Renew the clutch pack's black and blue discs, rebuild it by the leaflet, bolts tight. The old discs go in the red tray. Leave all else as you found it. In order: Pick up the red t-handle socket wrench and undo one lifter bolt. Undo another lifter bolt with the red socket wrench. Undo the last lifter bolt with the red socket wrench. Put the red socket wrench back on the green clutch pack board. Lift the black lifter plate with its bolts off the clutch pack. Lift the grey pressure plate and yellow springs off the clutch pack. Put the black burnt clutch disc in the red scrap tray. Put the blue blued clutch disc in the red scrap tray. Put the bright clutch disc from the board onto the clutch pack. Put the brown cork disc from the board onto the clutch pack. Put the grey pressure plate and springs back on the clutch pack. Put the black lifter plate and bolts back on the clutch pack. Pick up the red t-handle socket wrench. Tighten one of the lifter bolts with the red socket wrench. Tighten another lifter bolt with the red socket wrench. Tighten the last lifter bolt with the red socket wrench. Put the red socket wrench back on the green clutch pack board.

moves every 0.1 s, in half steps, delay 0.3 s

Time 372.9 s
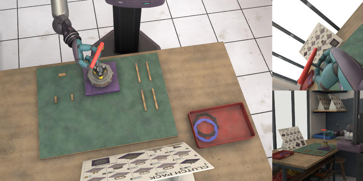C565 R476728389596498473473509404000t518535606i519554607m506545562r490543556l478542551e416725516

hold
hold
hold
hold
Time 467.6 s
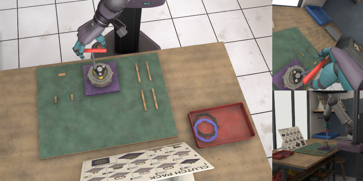C565 R468722396501600500408501462070t515504624i524589626m507590626r490541566l479539560e548640470

hold
hold
hold
hold
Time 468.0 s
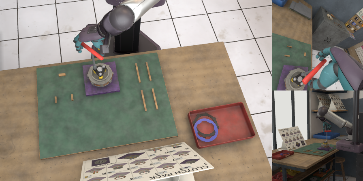C565 R467722396499600499404499527070t515504624i524589626m506589626r490541566l479539560e557661453

R499492502500452500500
R500484500498406499500
R503478503498374499500
R503478505500366500500
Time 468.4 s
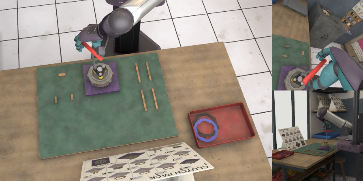C565 R467723396500600500405500531070t515504624i524589626m506589626r490541566l479539560e557661453

R505480504499366502500e376354629
R505480504499370502500e351370618
R503484505499376502500e336394602
R500490506499390502500e331418583
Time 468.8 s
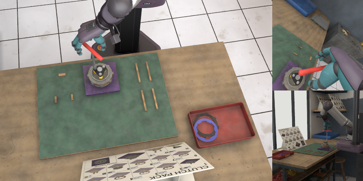C565 R467720396501600500403501475070t515504624i524589626m506589626r490541566l478539560e551644468

R498496506497404500500e341444565
R498496506497412500500e370466543
R498496506497416500500
R499494504497416500500
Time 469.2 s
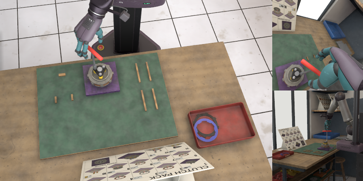C565 R468717396500600501448501415070t515504624i524589626m506589626r490541566l479539560e520623487

R499494504497414500500e470502467
R500496503497410500500
R500496503497392500500
R497498503498372499500
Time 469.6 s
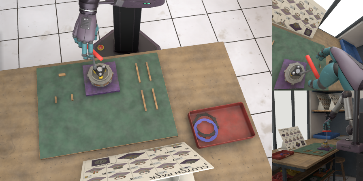C565 R468717397500600501493501400070t515504624i524589626m506589626r490541566l479539560e507621488

R493498505498356499500
R493504505500350497500
R492512506500348497500
R494522508503370497500
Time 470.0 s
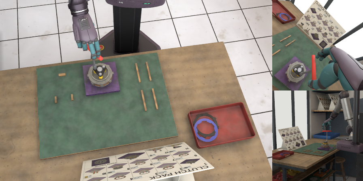C565 R468716397499600500552501415070t515504624i524589626m506589626r490541566l478539560e505625472

R496532507503452497500
R500536506503542497500e509496505
R505526504501610498500e541472550
R504512501500638500500e556458583
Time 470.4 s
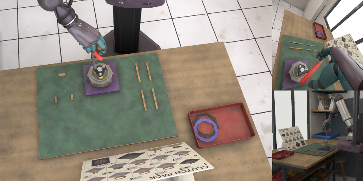C565 R467718397499600499596501471070t515504624i524589626m506590626r490541566l479539560e499631458

R504504498500650500500e556454607
R501500498500648500500
R500500500498636499500
R500498500497620500500
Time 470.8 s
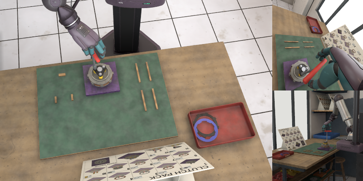C565 R468723398500600500578500438070t515504624i524589626m506590626r490541566l478539560e502629462

R498500499499610502500e540490567
R498500499499604502500
R498500496499600502500e624530489
R500496494497598503500e663554462
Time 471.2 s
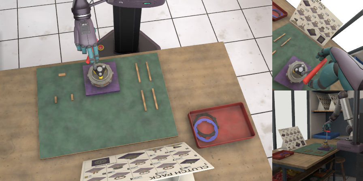C565 R468723397501600501512501401070t515504624i524589626m506590626r490541566l479539560e509623479

R498492493497602503500e687582442
R498490493497606503500e680604437
R495492496497612503500e665626424
R494496498500618503500e648652410
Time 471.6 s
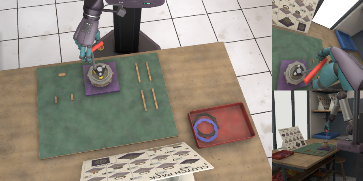C565 R468724397501600501450502413070t515504624i524589626m507590626r490541566l479539560e532629478

R493498499500624503500
R492498501502634501500
R490500502502636501500
R492500504502606501500
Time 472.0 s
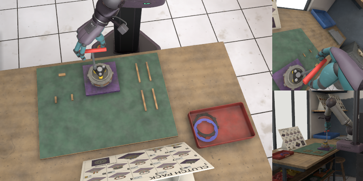C565 R468723396501600500409501459070t515504624i524589626m506590626r490541566l479539560e557651465

hold
R497500503501526498500
hold
hold
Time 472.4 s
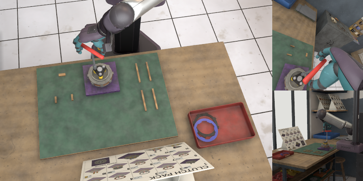C565 R467723396500600500402500521070t515504624i524589626m506590626r490541566l479539560e561668451

hold
R500492503498452499500
R502484501498406499500
R503478505500376500500e483366616
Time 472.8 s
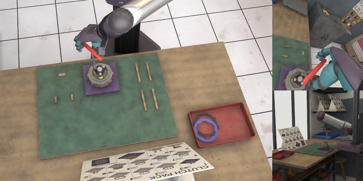C565 R467723396500600500405500532070t515504624i524589626m506590626r490541566l479539560e560671448

R503478505499370502500e443344624
R503480505499374502500e404340621
R502482504499380502500e365344617
R500484506499388502500e344364604
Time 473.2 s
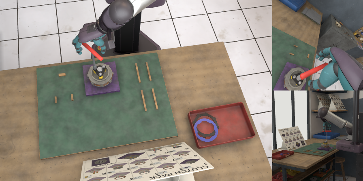C565 R467721396501600500400501494070t515504624i524589626m506589626r490541566l479539560e560659458

R500488506499398502500e341394586
R500494506497408500500e346420569
R499498504497414500500
R499498504497416500500
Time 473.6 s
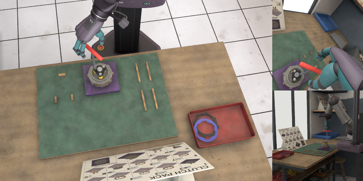C565 R468718396501600501427501432070t515504624i524589626m506589626r490541566l479539560e542634477

R498496506497416500500e391476521
R499492504497416500500
R499494504497416500500
R500496503497404500500
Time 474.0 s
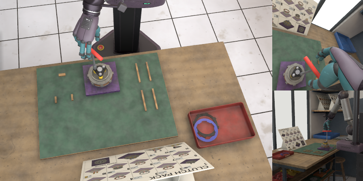C565 R468718397501600501475501403070t515504624i524589626m506589626r490541566l479539560e512621488

R499498504497384500500
R496498505498364499500e475536372
R495500506498354499500
R493506505500348497500
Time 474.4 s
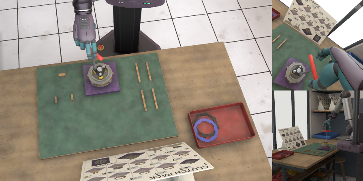C565 R468717397500600501517501401070t515504624i524589626m506589626r490541566l479539560e508622483

R492516506501348498500e454562375
R494528508503398497500
R498536506503490497500
R502532504501576498500
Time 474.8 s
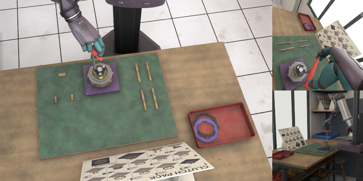C565 R468717397499600499582501442070t515504624i524589626m506589626r490541566l479539560e503628464

R506520502500626500500e540462573
R504508501500644500500e550454599
R504502498500650500500e551454616
R501500498498646499500
